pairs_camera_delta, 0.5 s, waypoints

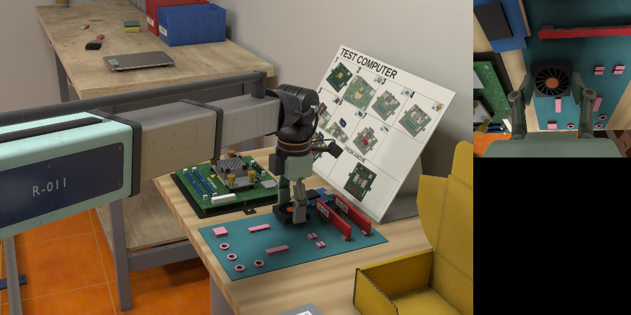R 113 106 1207, 1 91 42, 38 38 -84, 57. Base. Camera 628, -1 -91 -42

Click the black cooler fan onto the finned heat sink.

position x=-65 y=-92 z=+47 grip=-10 | base forward=+0 left=+0 turn_left=+0.0
